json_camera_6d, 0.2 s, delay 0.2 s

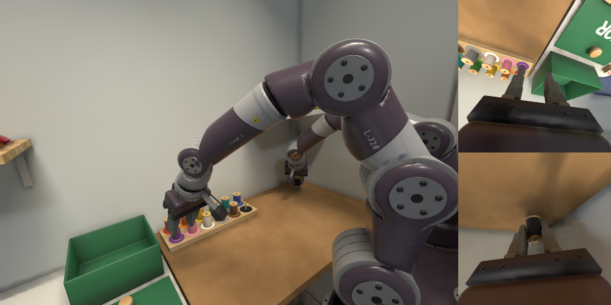R 321 131 994, 27 64 71, -92 -4 39, 31. L -121 183 536, -27 79 55, -71 22 -67, 41. Base. Camera 1246, -7 -97 -25
{"right": {"position": [0.321, 0.131, 0.994], "rotation": [-0.280, 0.763, -0.582, -0.920, -0.040, 0.390], "gripper": 0.031}, "left": {"position": [-0.121, 0.183, 0.536], "rotation": [0.645, 0.571, -0.507, -0.715, 0.216, -0.665], "gripper": 0.041}, "base": [0.000, 0.000, 0.000]}

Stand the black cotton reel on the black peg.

{"right": {"position": [0.272, 0.143, 0.937], "rotation": [-0.094, 0.756, -0.648, -0.985, 0.025, 0.172], "gripper": 0.028}, "left": {"position": [-0.121, 0.183, 0.536], "rotation": [0.645, 0.572, -0.507, -0.715, 0.216, -0.665], "gripper": 0.041}, "base": [0.000, 0.000, 0.000]}
